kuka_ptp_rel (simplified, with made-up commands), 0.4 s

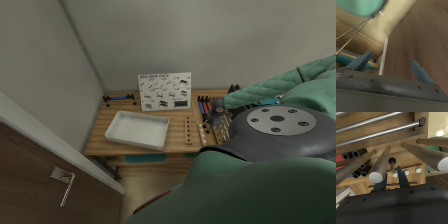R joints 60 99 -110 124 61 -47 -19, 332 -603 898, 1 0 -100, -81 58 0, 28. L joints -56 34 -15 121 -18 -34 37, 154 298 697, 49 -6 -87, 21 98 5, 110. Torso joints 898. Base. Head -38 50. Camera 110 -51 1653, 51 -40 -76, -62 -79 0

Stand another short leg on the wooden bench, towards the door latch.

R: PTP_REL {A1 -1.27, A2 -2.08, A3 -1.00, A4 -1.70, A5 -1.89, A6 1.73, A7 1.99}
L: PTP_REL {A1 0.00, A2 0.01, A3 0.01, A4 -0.03, A5 0.01, A6 0.05, A7 0.01}
